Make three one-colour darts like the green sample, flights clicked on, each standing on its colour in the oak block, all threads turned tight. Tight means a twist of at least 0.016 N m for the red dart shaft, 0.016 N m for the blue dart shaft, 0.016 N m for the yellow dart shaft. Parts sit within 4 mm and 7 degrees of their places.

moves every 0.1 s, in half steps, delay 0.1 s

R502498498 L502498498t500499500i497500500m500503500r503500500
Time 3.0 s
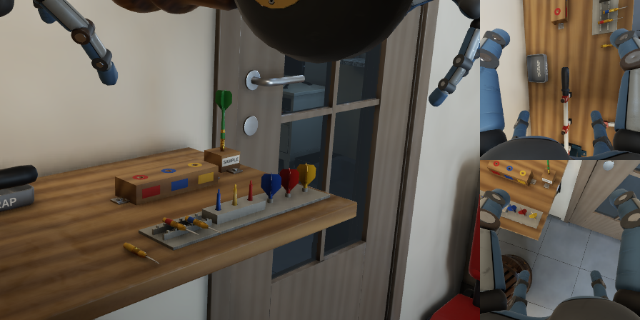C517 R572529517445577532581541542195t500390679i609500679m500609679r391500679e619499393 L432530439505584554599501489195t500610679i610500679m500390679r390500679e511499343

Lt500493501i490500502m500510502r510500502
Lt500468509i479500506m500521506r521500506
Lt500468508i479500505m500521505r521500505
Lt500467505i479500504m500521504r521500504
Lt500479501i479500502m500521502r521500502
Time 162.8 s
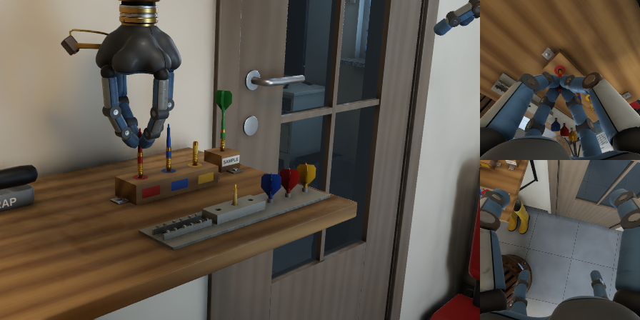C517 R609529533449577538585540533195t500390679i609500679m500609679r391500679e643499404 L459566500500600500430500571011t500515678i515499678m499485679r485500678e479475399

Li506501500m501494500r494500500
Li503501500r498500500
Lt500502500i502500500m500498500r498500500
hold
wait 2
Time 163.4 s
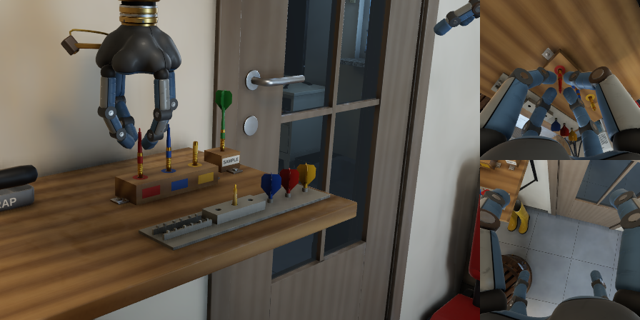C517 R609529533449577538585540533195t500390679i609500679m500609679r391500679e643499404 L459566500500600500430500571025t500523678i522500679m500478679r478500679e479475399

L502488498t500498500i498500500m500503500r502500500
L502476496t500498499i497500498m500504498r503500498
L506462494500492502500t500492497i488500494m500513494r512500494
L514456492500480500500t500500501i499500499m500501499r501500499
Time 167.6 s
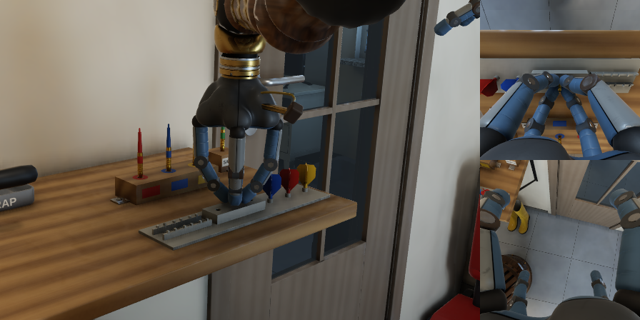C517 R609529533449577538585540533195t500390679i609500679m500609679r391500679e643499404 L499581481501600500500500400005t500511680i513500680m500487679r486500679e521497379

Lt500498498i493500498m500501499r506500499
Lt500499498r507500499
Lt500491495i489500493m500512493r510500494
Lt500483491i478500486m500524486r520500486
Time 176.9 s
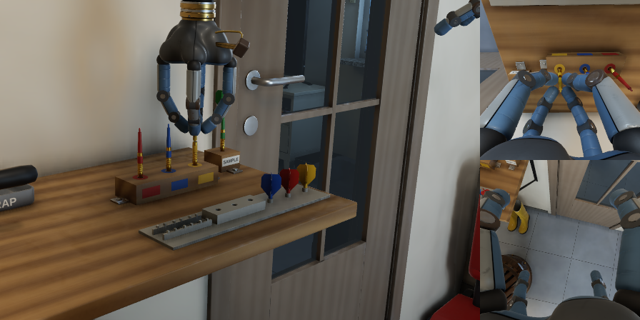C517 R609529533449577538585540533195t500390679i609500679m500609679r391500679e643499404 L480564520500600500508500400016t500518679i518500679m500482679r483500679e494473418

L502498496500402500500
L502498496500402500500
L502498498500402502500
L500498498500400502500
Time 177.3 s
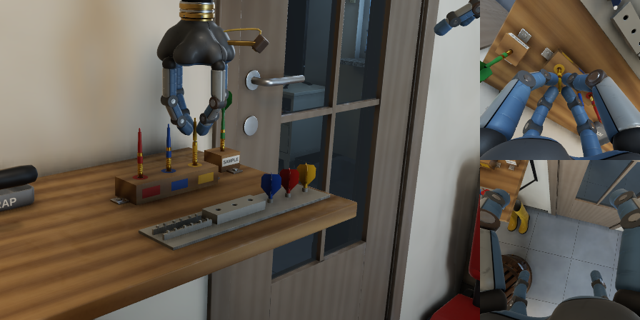C517 R609529533449577538585540533195t500390679i609500679m500609679r391500679e643499404 L480564520501600500575499433016t500518679i518500679m500482679r483500679e499474419

L500500496500400500500e510500508
L502498498500402500500
L500498498500402502500
L500498498500402502500
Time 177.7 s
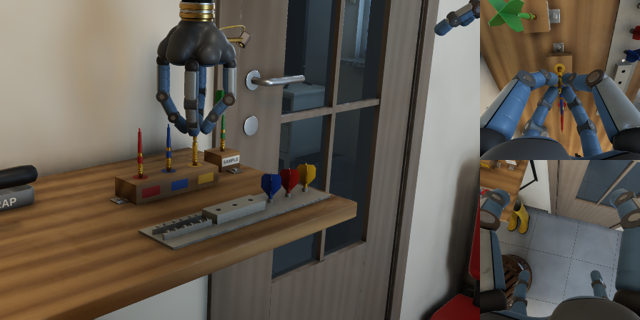C517 R609529533449577538585540533195t500390679i609500679m500609679r391500679e643500404 L480564520500600500600500503016t500518679i518500679m500482679r483500679e502476419

L502498496500400500500
L502498496502400500500
L500498498502428502500
L500498498500470502500
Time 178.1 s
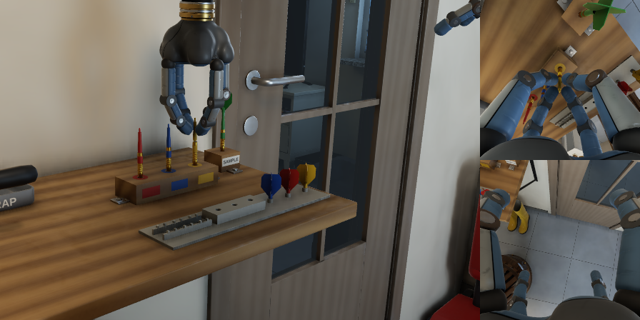C517 R609529533449577538585540533195t500390679i609500679m500609679r391500679e643500404 L481564520500600500565500576016t500518679i518500679m500482679r483500679e507477420

L500498498500494500500
L502498498500500500500
hold
Lr501500500
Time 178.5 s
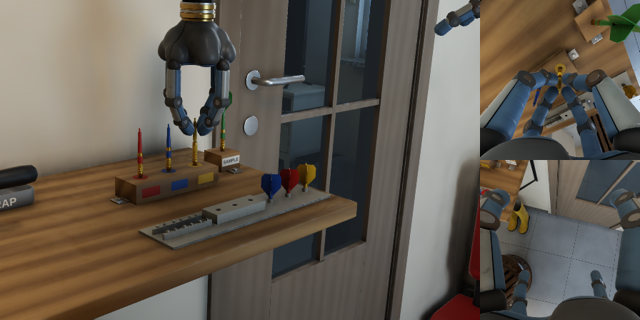C517 R609529533449577538585541533195t500390679i609500679m500609679r391500679e643500404 L481564520500600500559500580016t500518679i518500679m500482679r483500679e507477420

Lt500495500i495500500m500505500r505500500
hold
Lt500495500i495500500m500505500r506500500
Lt500495500i494500500m500505500r506500500
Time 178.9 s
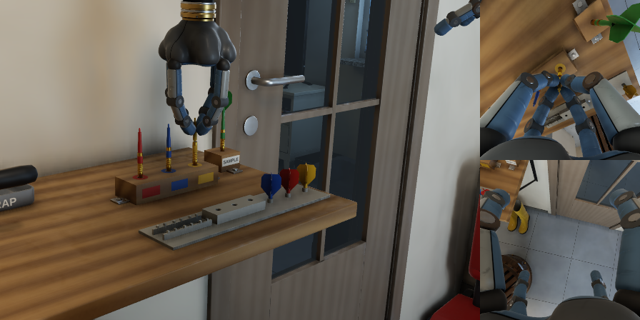C517 R609529533449577538585540533195t500390679i609500679m500609679r391500679e643500404 L481564520500600500560500580008t500513679i514500679m500486679r486500679e507477420

Lt500495500i494500500m500505500r506500500
Lt500494500i493500500m500506500r506500499
L500502496t500495497i492500495m500508495r509500494
L500506496t500488491i481500486m500519486r520500486
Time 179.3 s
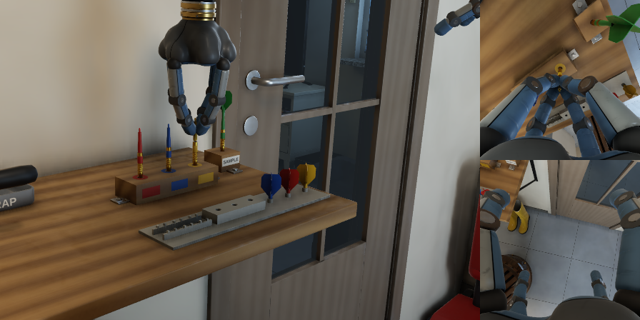C517 R609529533449577538585541533195t500390679i609500679m500609679r391500679e643500404 L481564520500600500560500580002t500510680i511500681m500489681r489500681e507477420

L500508496500526500500t500481486i471500478m500529478r530500478
L500506498500566500500t500480486i470500478m500529479r530500478e482488506
L500504496500590500500t500481487i471500479
L498504494500598500500t500482488r529500479
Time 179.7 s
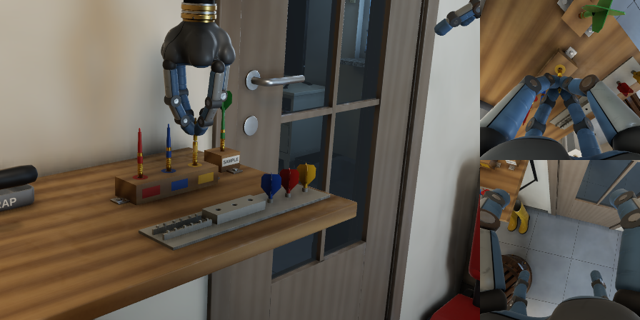C517 R609529533449577538585541533195t500390679i609500679m500609679r391500679e643499404 L481565521499600500582500557000t500509678i510500679m500490678r491500679e506476420

L500502496500600498500
L500502496500600498500
L500502496500598500500
L500502496500598500500
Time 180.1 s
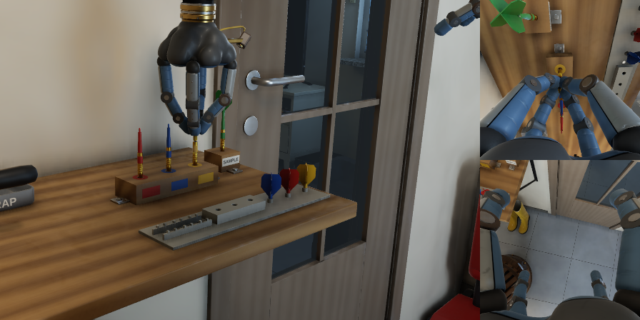C517 R609529533449577538585541533195t500390679i609500679m500609679r391500679e643499404 L481565521500600501597500477000t500509678i510500679m500490678r491500679e502475419

L500502496500600500500e476486506
L498502496500600500500
L498502494498598500500
L500502494498598500500
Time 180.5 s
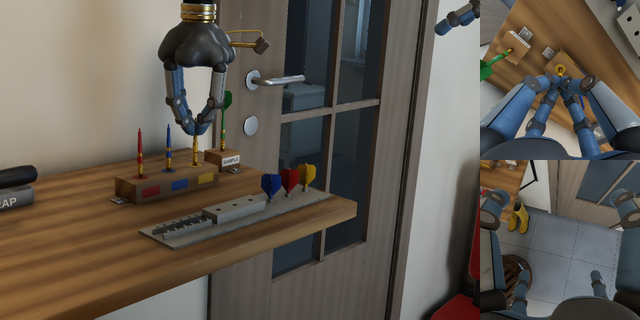C517 R609529533449577538585541533195t500390679i609500679m500609679r391500679e643499404 L481565521500600500556500417000t500509678i510500679m500490678r491500679e497474419

L500502496500600498500
L500502496500600498500
L500502496500598500500
L500502496500598500500e478484508
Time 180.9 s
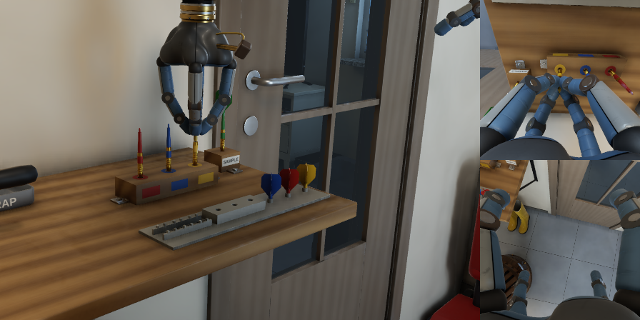C517 R609529533449577538585541533195t500390679i609500679m500609679r391500679e643499404 L481565521500600500484500401000t500509678i510500679m500490678r491500679e494472419

L500502496500600500500
L498502496500600500500
L500502496500598500500
L500502496500598500500
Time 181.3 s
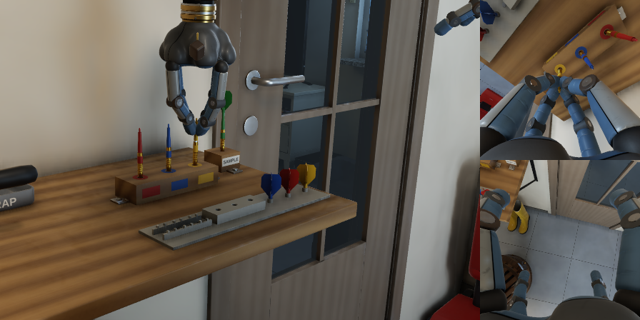C517 R609529533449577538585540533195t500390679i609500679m500609679r391500679e643499404 L481565521500600500427500431000t500509678i510500679m500490678r491500679e491470419

L500502496498600500500
L500502496498600500500e482478512
L498502496500598500500
L498502494500598500500
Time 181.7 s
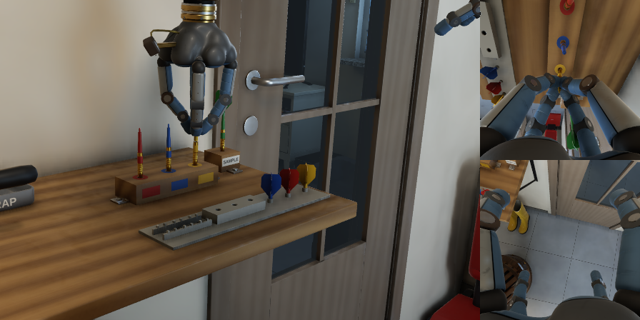C517 R609529533449577538585541533195t500390679i609500679m500609679r391500679e643499404 L481565521500600500400500508000t500509678i510500679m500490678r491500679e486467420

L500502496500600500500
L500502496500600500500
L500502496500598498500i471499479m501528480r529501480
L500502496500582498500e486480512
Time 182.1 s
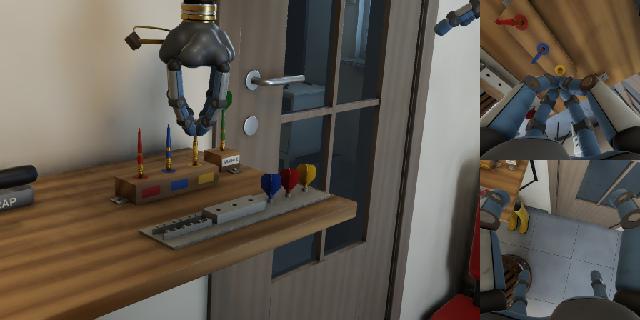C517 R609529533449577538585540533195t500390679i609500679m500609679r391500679e643499404 L481565520500600500426500568000t500509678i510500679m500490678r491500679e483465420

L500502496500546500500
hold
hold
L500500496t500484490i474499483m501524484r525500484
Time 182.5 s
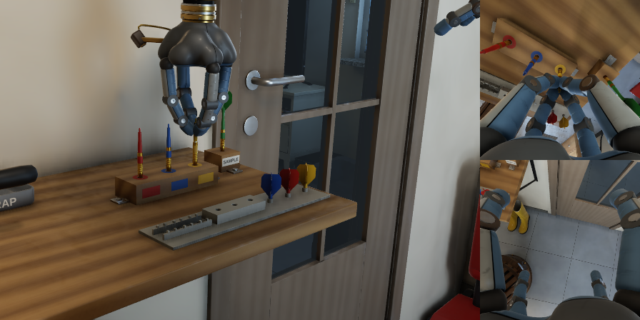C517 R609529533449577538585540533195t500390679i609500679m500609679r391500679e643499404 L481565520500600500449500586000t500509678i510500679m500490679r490500679e481463421

L500498496t500493496i489500494m500511494r511500494
Lt500501500i501500500m500499500r500500499
L500498496r499500500
L500498496t500501499i501500499m500499499r499500499
L500498496500494500500t500502499i502500499m500498499r498500499
L500498498500458500500t500504499i504500499m500496499r496500499
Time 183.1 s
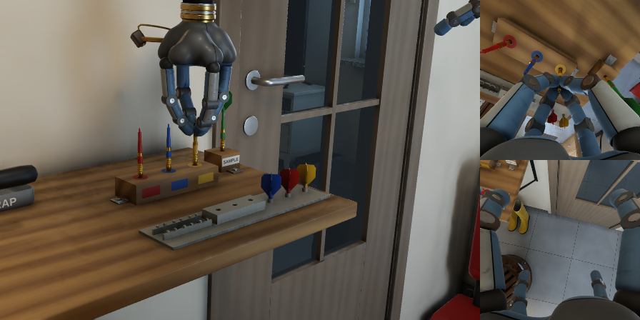C517 R609529533449577538585540533195t500390679i609500679m500609679r391500679e643499404 L481565520500600500449500586004t500511679i512500679m500487679r488500679e481463420

L500498498500420500500t500506500i506500500m500494500r493500500
L502498496500404500500t500504501i504500501m500497501r495500501
L502498496500400500500
L502498498500400502500
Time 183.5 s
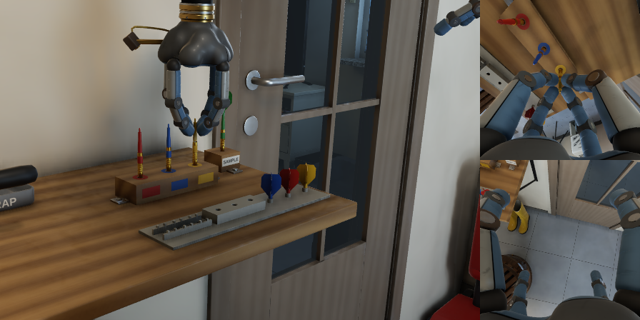C517 R609529533449577538585540533195t500390679i609500679m500609679r391500679e643499404 L480565520500600500414501551014t500517678i517500679m500483678r483500679e483465419

L502500498500402502500i499500500
L500498498500402500500
L502498498500400500500e514504508
L502498498500400502500
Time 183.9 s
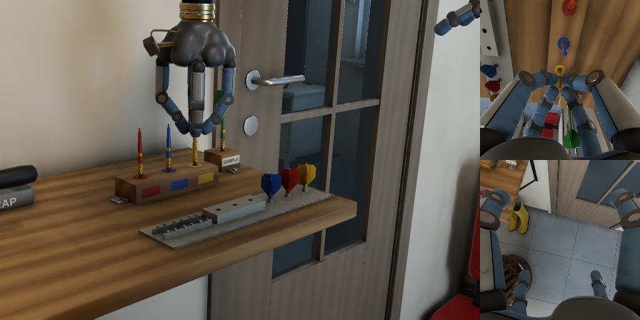C517 R609529533449577538585540533195t500390679i609500679m500609679r391500679e643499404 L480565520500600500403500477015t500517679i517500679m500483679r482500679e488469419

L500498498500402500500
L500498496500402500500
L502498496500400500500
L502498498500400500500
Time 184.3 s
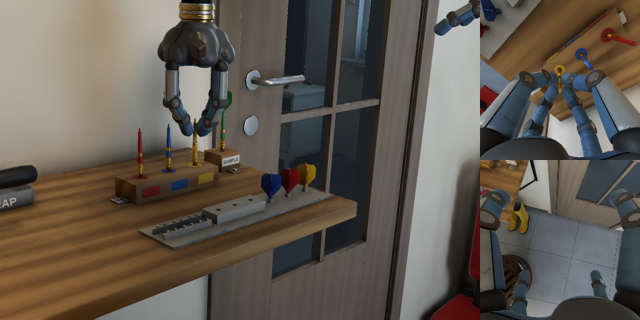C517 R609529533449577538585540533195t500390679i609500679m500609679r391500679e643500404 L480565520500600500445500416015t500517679i517500679m500483679r482500679e491471419

L502500498500402500500
L500498498500402502500e514500510
L500498496500400502500
L500498496500400500500
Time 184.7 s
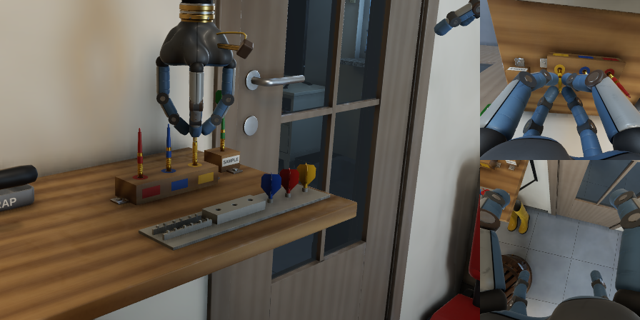C517 R609529533449577538585540533195t500390679i609500679m500609679r391500679e643499404 L480564521500600500527500404015t500517679i517500679m500483679r482500679e496473419

L502500496500402500500
L502498498500402500500
L500498498500400500500
L500498498500400500500
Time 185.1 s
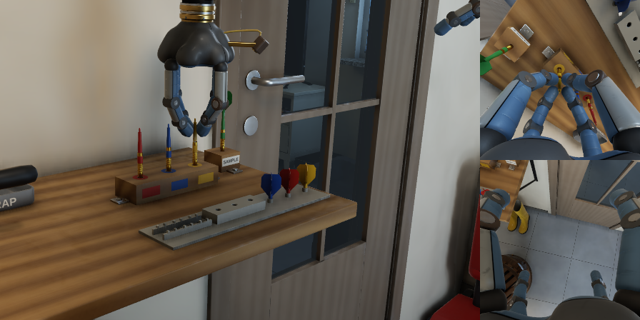C517 R609529533449577538585540533195t500390679i609500679m500609679r391500679e643499404 L480565520500600500581500441015t500517679i517500679m500483679r482500679e499475419

L502498498500402502500e510500508
L502498498500402502500
L500498498500400500500
L500498496500400500500
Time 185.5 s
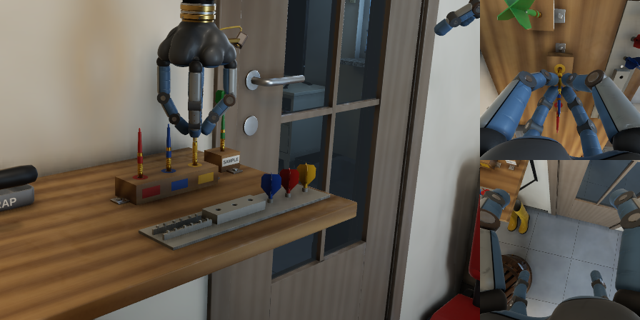C517 R609529533449577538585540533195t500390679i609500679m500609679r391500679e643500404 L481565520500600500599500513015t500517679i517500679m500483679r482500679e503476420

L500498496500402502500
L502498498500404502500
L502498498500432500500
L500498496500470500500
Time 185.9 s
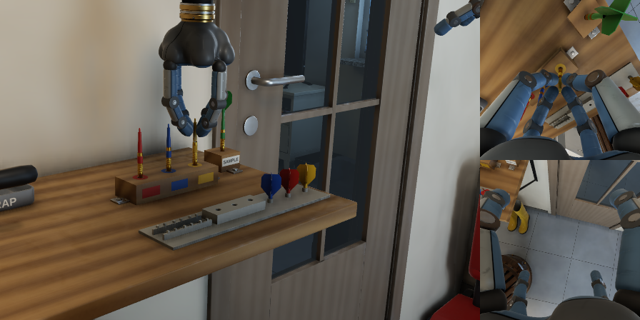C517 R609529533449577538585540533195t500390679i609500679m500609679r391500679e643500404 L481565520500600500563500577015t500517679i517500679m500483679r482500679e507477420

hold
hold
Lt500499500i498500500m500501500r502500500
Lt500495500i494500500m500505500r506500500
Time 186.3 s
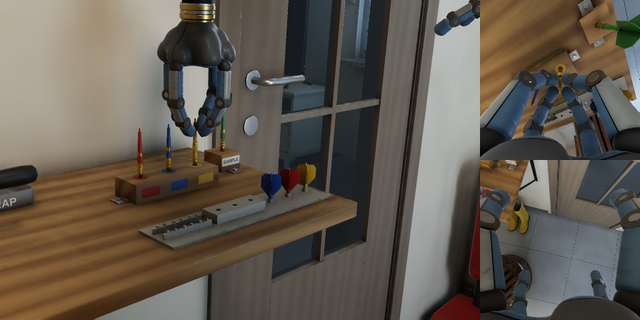C517 R609529533449577538585540533195t500390679i609500679m500609679r391500679e643500404 L480565520500600500553500585015t500517679i517500679m500483679r482500679e507477420

hold
Lt500495500i493500499m500506500r507500499
Lt500495500i493500499m500506499r507500499
Lt500495500m500507499r507500499
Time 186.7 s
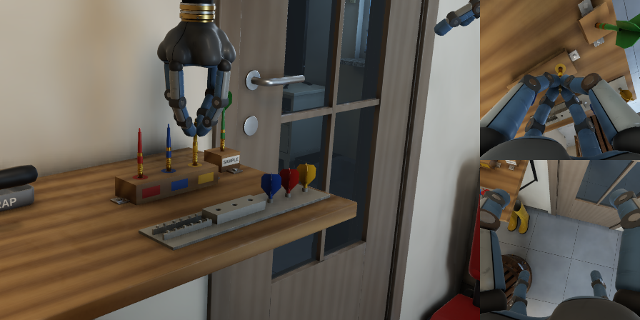C517 R609529533449577538585541533195t500390679i609500679m500609679r391500679e643500404 L480565520500600500553500585004t500512680i511500680m500488680r488500680e507477420

Lt500495497i491500495m500508495r509500495
Lt500488492i481500487m500519488r519501487
Lt500481486i471500478m500528479r529501478
L500500498t500481486i470500478m500528479r530500478
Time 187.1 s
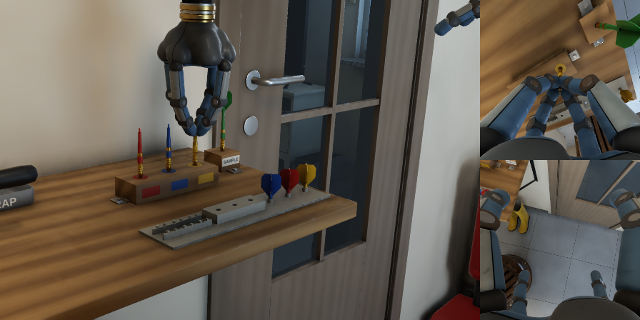C517 R609529533449577538585541533195t500390679i609500679m500609679r391500679e643500404 L480565520500600500553500585001t500510679i510500679m500490679r490500679e507477420

L500504498502502500500i471500479r529500479
L502504498502530500500m500527480
L502504496500570500500t500482488m500527481
L500504496500594500500e478488506
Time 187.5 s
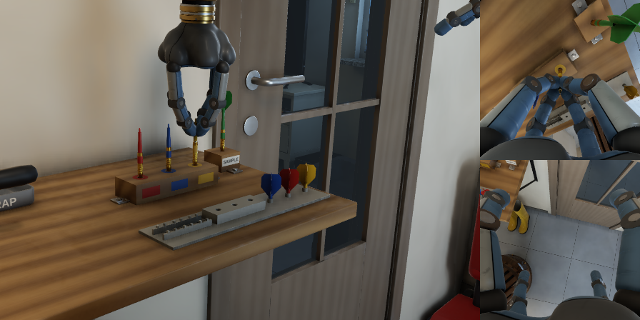C517 R609529533449577538585541533195t500390679i609500679m500609679r391500679e643500404 L481565521500600500566500575000t500510678i509500679m500491678r490500679e507477420

L500504496500600500500
L500504496500602500500
L500502496500602500500
L500502496500600500500
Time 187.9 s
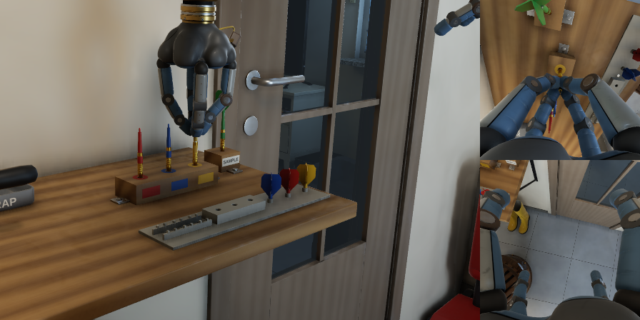C517 R609529533449577538585541533195t500390679i609500679m500609679r391500679e643499404 L481565521500600500600500509000t500510678i509500679m500491678r490500679e503476420

L500504496500600500500
L500504496500600500500e476486506
L500502496500600498500
L498502496498600498500
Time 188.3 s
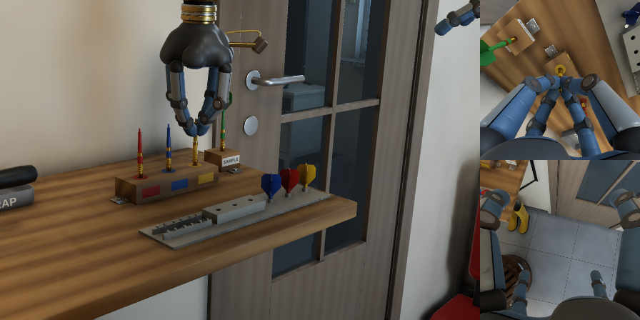C517 R609529533449577538585541533195t500390679i609500679m500609679r391500679e643499404 L481565521500600501579501439000t500510678i509500679m500491678r490500679e500475419

L500502496498602500500i471501479m501526481
L500502496500602500500
L500502494500600500500
L502502494500600500500
